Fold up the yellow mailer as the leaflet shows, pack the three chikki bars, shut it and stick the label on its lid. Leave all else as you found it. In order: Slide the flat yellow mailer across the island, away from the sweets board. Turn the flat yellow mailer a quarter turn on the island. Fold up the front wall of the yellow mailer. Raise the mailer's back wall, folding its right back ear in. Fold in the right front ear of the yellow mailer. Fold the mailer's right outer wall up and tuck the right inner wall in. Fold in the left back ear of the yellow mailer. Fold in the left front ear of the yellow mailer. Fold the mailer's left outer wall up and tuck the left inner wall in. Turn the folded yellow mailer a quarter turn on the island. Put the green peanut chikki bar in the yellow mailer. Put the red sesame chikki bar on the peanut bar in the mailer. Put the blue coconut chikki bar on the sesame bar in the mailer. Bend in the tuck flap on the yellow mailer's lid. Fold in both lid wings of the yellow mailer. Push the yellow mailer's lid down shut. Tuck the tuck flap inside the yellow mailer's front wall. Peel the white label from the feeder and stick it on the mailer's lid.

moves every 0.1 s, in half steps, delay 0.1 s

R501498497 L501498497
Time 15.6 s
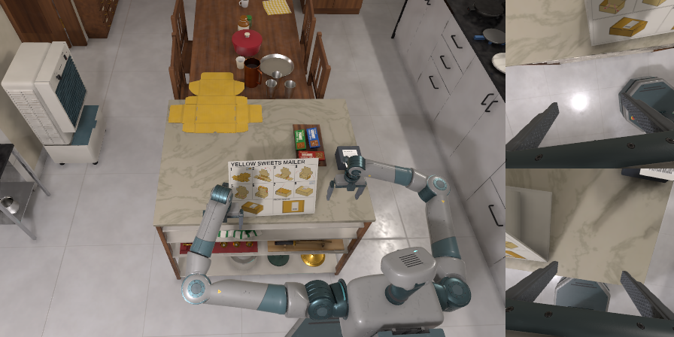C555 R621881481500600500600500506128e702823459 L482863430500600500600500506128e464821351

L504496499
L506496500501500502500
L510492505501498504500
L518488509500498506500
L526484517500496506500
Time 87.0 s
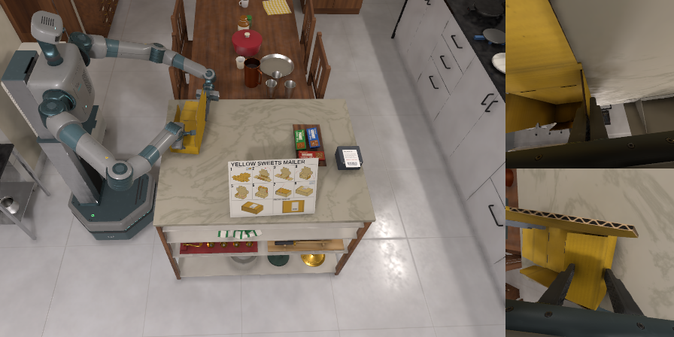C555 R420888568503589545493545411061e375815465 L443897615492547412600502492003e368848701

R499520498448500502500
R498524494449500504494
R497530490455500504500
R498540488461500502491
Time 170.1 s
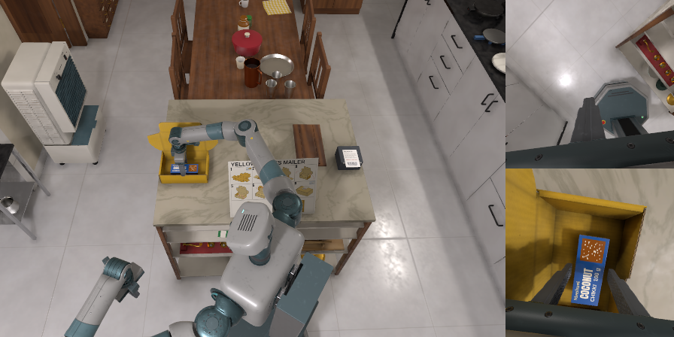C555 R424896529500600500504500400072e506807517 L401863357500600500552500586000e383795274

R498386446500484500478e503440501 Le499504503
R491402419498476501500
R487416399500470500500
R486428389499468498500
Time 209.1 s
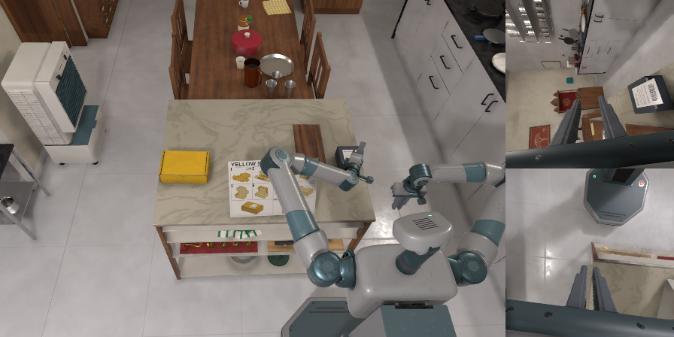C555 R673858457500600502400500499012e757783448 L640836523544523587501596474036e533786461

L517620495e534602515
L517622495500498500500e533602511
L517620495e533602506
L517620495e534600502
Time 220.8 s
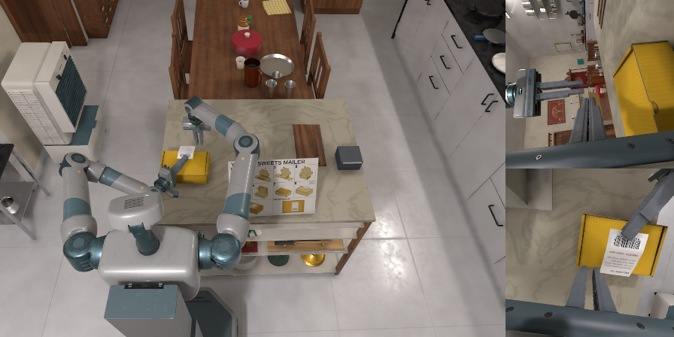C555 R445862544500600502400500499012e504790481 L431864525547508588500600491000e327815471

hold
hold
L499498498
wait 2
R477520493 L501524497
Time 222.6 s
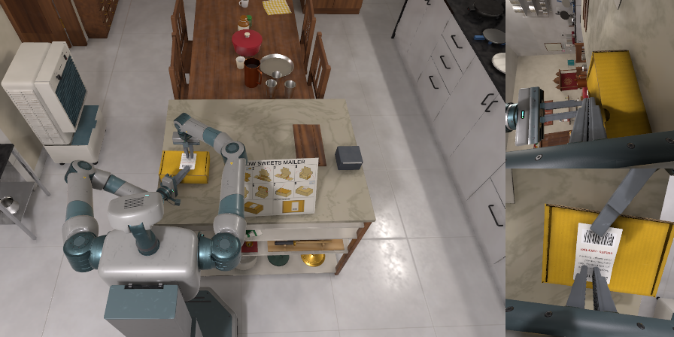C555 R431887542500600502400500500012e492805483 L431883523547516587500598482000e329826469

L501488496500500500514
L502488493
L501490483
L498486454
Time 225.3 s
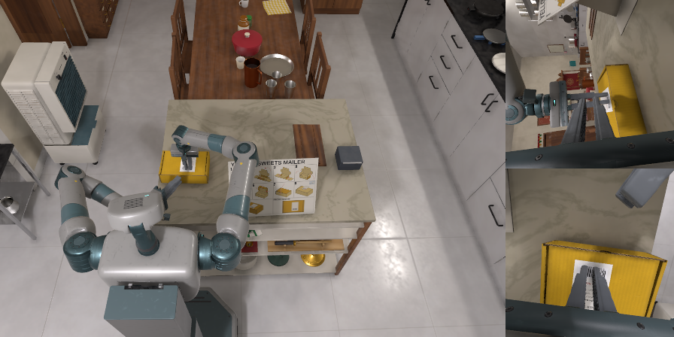C555 R431887524500600502400500500012e503803482 L425868495547515587500598482014e320828464

hold
hold
hold
R503470495 L497490490
R511434494 L492482482500500500540
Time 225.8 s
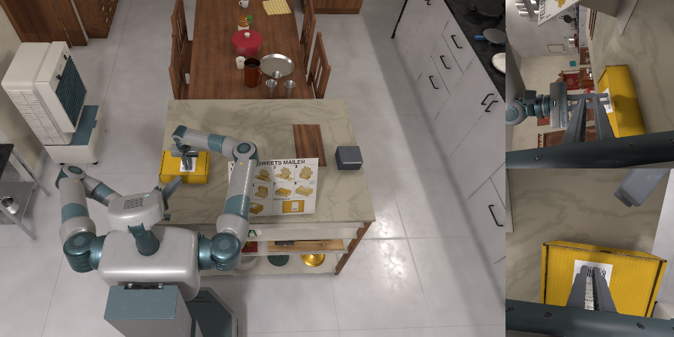C555 R431887524500600502400500500012e503803482 L426868495547515587500598482014e320829464

R526408490 L488476474500500500540
R547404483500500500540 L487474471502500499540
R566412477500500500540 L487474471502500499538
R576420476498500501540 L488476474e489488499
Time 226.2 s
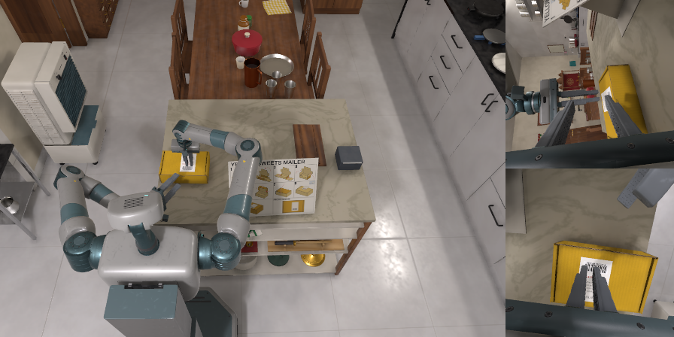C555 R434876523500600502400500500015e508796481 L424865492547515587500598482061e318828464

R582424474498500501540e576454476 L492482482e494490500
R578430475498500501534
R557450480
hold
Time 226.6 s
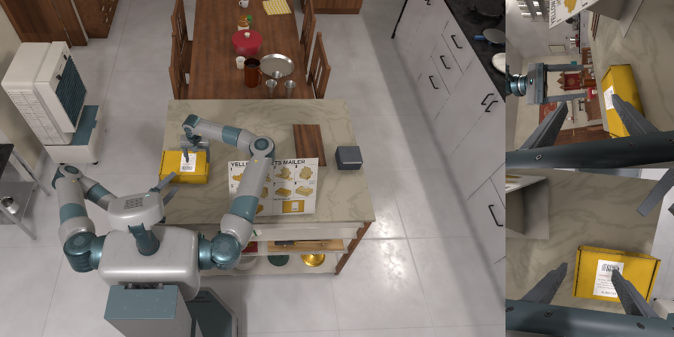C555 R447863519500600502400500500089e521788477 L422862489547515587501599483090e317827463

R510490493
hold
hold
hold
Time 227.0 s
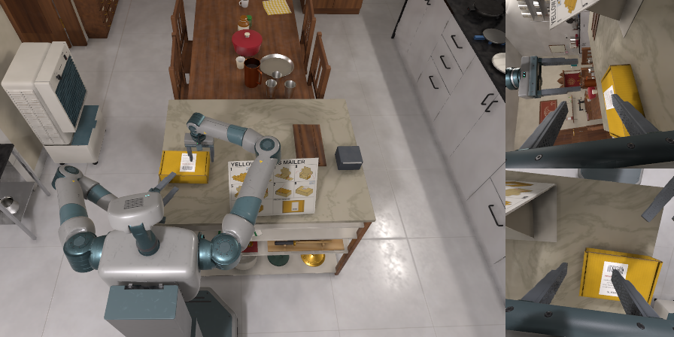C555 R451860518500600502400500500089e525786475 L422862489547515587501599483090e317827463

hold
hold
hold
hold
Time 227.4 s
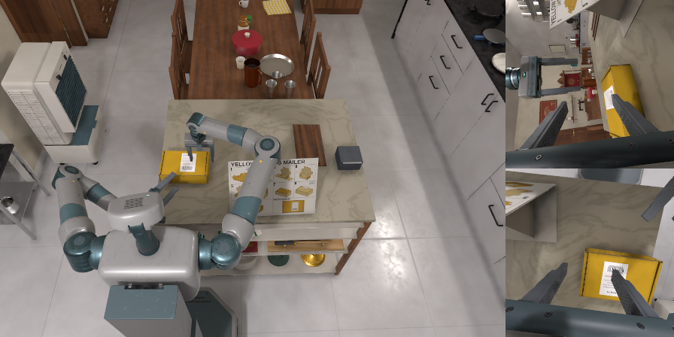C555 R451860518500600502400500500089e525786475 L422862489547515587501599483090e317827463

hold
hold
hold
hold
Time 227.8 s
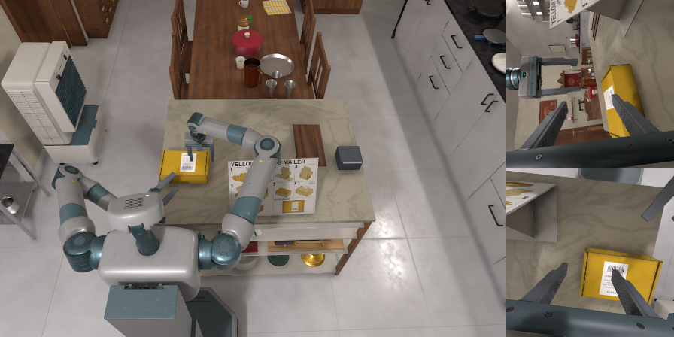C555 R451860518500600502400500500089e525786475 L422862489547515587501599483090e317827463

done
